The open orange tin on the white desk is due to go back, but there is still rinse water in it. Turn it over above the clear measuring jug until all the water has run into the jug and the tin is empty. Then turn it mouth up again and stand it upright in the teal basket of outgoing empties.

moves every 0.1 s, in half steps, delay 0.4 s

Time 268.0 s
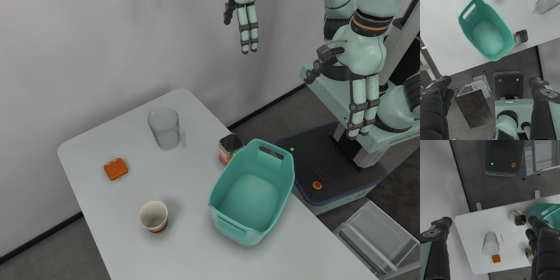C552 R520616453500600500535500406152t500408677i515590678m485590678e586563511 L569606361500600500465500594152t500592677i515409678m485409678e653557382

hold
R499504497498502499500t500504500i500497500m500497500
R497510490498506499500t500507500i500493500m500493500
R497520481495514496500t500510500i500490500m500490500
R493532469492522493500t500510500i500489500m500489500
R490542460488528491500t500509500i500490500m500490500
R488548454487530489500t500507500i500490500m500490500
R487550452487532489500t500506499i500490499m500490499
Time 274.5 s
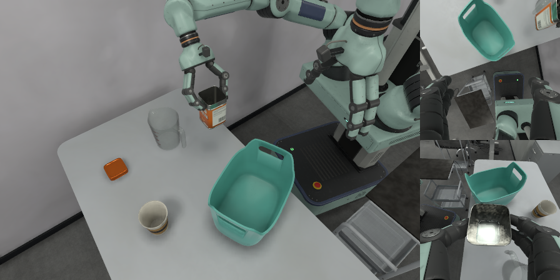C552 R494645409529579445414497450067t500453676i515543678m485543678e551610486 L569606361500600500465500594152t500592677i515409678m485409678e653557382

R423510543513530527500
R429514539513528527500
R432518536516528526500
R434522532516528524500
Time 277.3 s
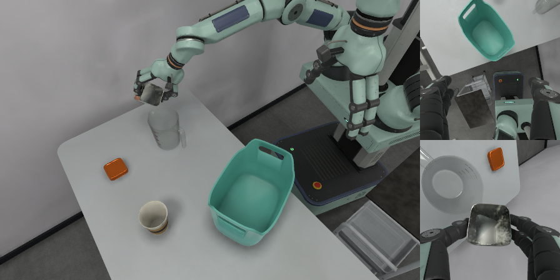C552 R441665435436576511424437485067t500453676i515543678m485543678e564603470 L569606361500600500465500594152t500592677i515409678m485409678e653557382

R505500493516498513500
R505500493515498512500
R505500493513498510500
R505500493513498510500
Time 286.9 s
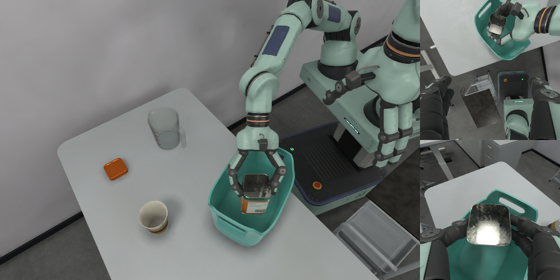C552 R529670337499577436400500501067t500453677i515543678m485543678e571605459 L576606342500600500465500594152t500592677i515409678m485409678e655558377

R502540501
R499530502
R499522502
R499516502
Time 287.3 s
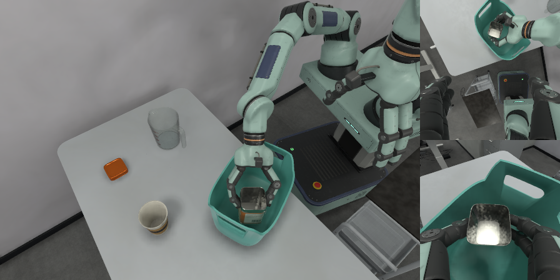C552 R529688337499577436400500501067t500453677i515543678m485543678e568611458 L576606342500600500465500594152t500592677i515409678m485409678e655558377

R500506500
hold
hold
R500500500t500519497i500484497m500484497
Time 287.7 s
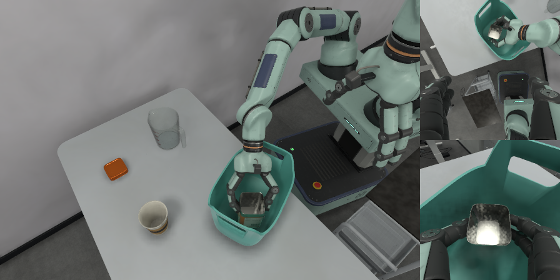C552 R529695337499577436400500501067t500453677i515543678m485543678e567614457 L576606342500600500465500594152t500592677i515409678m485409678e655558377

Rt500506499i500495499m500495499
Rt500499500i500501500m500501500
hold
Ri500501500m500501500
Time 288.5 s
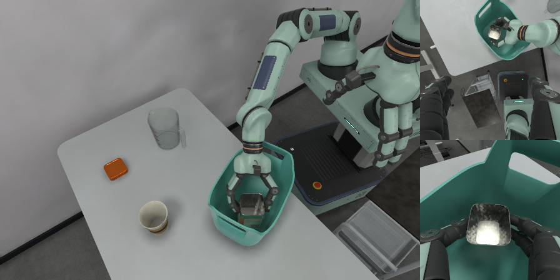C552 R529695337499577436400500501071t500451677i515545678m485545678e567614457 L576606343500600500465500594152t500592677i515409678m485409678e655558377

Rt500495500
Rt500499500m500503500
Rt500501500
R501498503
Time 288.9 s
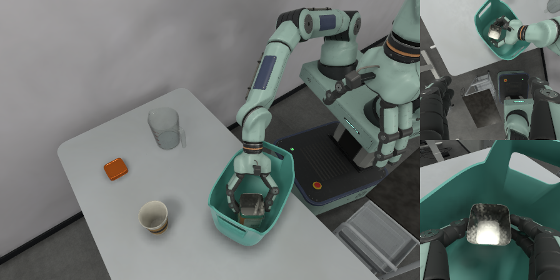C552 R529695337499577436400500501080t500447677i515549678m485549678e567614457 L576606343500600500465500594152t500592677i515409678m485409678e655558377

R500486504t500501500
R500470511
R500442522e498460527
R501418530
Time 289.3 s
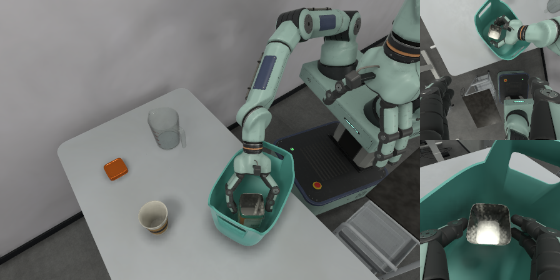C552 R529696337499577436400500501087t500444677i515553678m485554678e567614457 L576606342500600500465500594152t500592677i515409678m485409678e655558377

R501400537
R502396537t500499500i500502500m500502500
R502404533t500495500i500506500m500505500
R500422528t500492500i500509500m500509500
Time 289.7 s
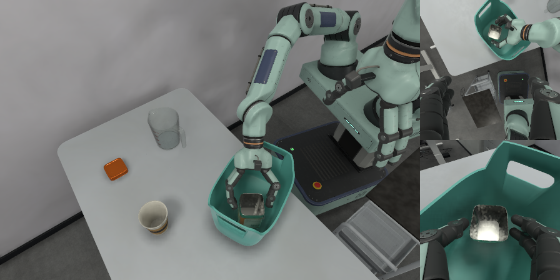C552 R529685341499576435400500502087t500444677i515553678m485554678e567606463 L576606342500600500465500594152t500592677i515409678m485409678e655559377

R501446520t500489500i500511500m500511500
R499466513t500489500i500512500m500512500
R500482506t500487500i500512500m500511500
Rt500490500m500509500
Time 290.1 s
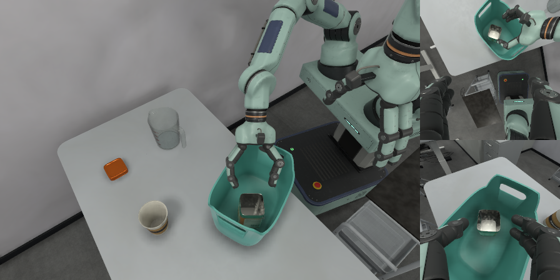C552 R529665348499576435400500502095t500441677i515558678m485558678e570594470 L576606343500600500465500594152t500592677i515409678m485409678e655559377

Ri500505500m500505500
R500502500t500498500
hold
Rt500501500
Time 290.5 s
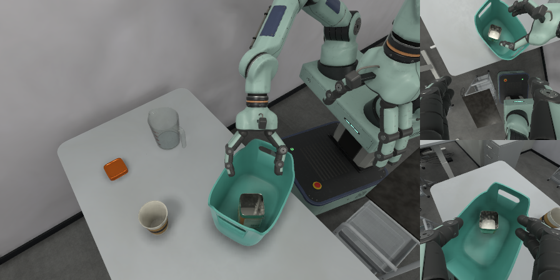C552 R529660350499577436400500501120t500428677i515570678m485570678e571591472 L576606343500600500465500594152t500592677i515409678m485409678e655559377

hold
hold
hold
hold
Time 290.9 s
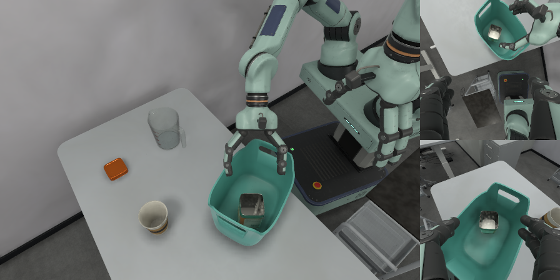C552 R529660350499577436400500501126t500425677i515573678m485573678e571591472 L576606343500600500465500594152t500592677i515409678m485409678e655558377

hold
hold
hold
hold
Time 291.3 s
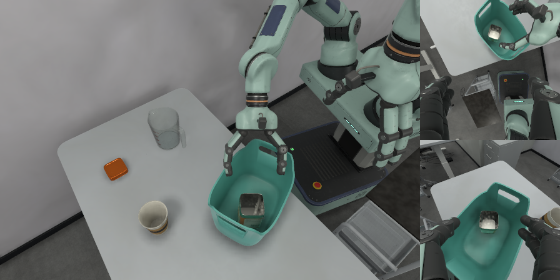C552 R529660350499577436400500501126t500425677i515573678m485573678e571591472 L576606343500600500465500594152t500592677i515409678m485409678e655558377

hold
hold
hold
hold
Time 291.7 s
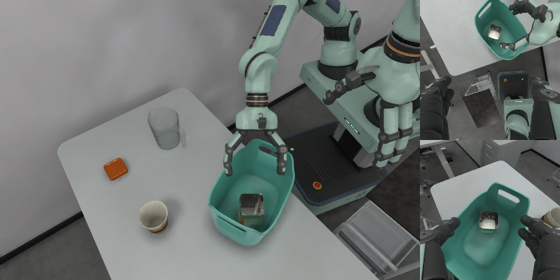C552 R529660350499577436400500501126t500425677i515573678m485573678e571591472 L576606343500600500465500594152t500592677i515409678m485409678e655558377

hold
hold
hold
hold
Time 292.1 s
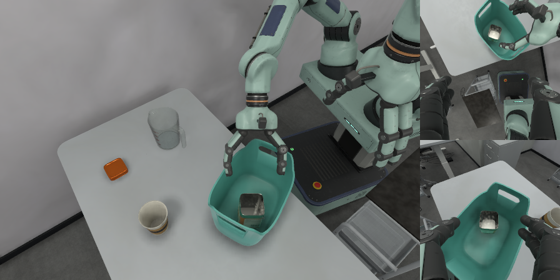C552 R529660350499577436400500501126t500425677i515573678m485573678e571591472 L576606343500600500465500594152t500592677i515409678m485409678e655558377

done
